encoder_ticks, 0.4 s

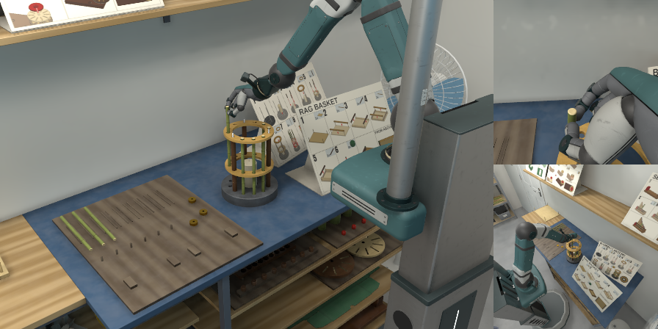R joints -19 21 124 -17 51, 585 217 1139, 22 57 -79, 94 -34 1, 0, tips 18 36 106, 20 55 108, 7 45 62. Torso joints 778. Base. Camera -671 948 1764, 74 -47 -48, -54 -84 -2
1833,2290,3460,1857,2633,0,18,36,106,20,55,108,7,45,62,778,0,0,2048

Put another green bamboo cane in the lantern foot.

1833,2306,3463,1839,2633,0,20,43,102,20,49,104,7,45,62,778,0,0,2048
